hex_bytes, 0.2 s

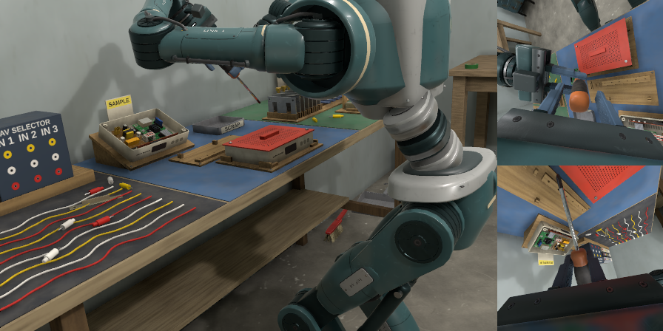R -56 157 1285, -71 65 -28, 37 -1 -93, 27. L -87 116 1271, 57 79 21, -74 61 -30, 59. Base. Camera 376, -3 31 95, 100 8 0

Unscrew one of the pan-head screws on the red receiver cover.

800800800800800800D198097F88B380080080075B800800800
